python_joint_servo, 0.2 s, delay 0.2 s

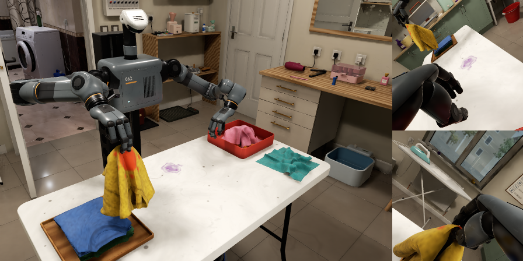R joints 29 93 -16 111 67 -50 38, 637 -402 316, 34 0 -94, 94 0 34, 0, tips 17 44 121, 24 58 125, 6 56 124, -14 43 56. L joints 18 55 -9 121 95 -84 -41, 472 186 113, 0 -9 -100, -8 99 -9, 29, tips 17 -24 124, 26 -70 125, 6 -70 125, -13 -40 67. Torso joints 538. Base. Camera 1312 -778 735, -64 63 -43, 69 72 4
right.servo_j([0.499, 1.627, -0.275, 1.930, 1.176, -0.872, 0.660])
right.gripper.move(0.000)
right.move_thumb(0.017, 0.044, 0.121)
right.move_index(0.024, 0.058, 0.125)
right.move_middle(0.006, 0.056, 0.124)
right.move_ring(-0.014, 0.043, 0.056)
left.servo_j([0.307, 0.965, -0.152, 2.116, 1.664, -1.459, -0.721])
left.gripper.move(0.029)
left.move_thumb(0.017, -0.024, 0.124)
left.move_index(0.026, -0.070, 0.125)
left.move_middle(0.006, -0.070, 0.125)
left.move_ring(-0.013, -0.040, 0.067)
torso.move(0.538)
base.move(0.000, 0.000, 0.000)

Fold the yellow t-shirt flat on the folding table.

right.servo_j([0.589, 1.587, -0.321, 2.095, 1.112, -1.053, 0.820])
right.move_thumb(0.020, 0.062, 0.113)
right.move_index(0.024, 0.045, 0.120)
right.move_middle(0.006, 0.046, 0.119)
right.move_ring(-0.013, 0.043, 0.057)
left.gripper.move(0.030)
left.move_index(0.025, -0.070, 0.125)
left.move_ring(-0.013, -0.040, 0.066)
